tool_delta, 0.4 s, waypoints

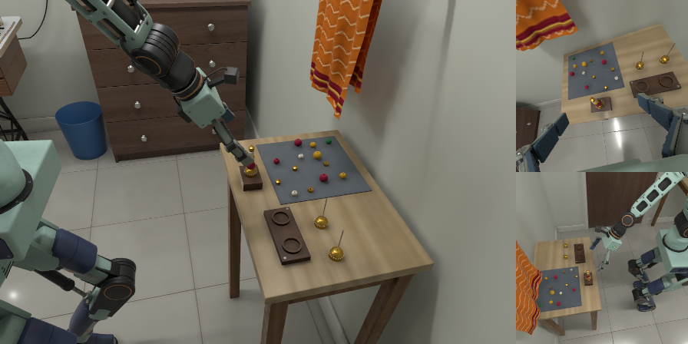R -19 489 681, 51 82 26, 32 10 -94, 138. Base. Camera 653, 3 65 76, 100 -5 0

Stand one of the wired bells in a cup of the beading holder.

R528548515485518502500 B500500500
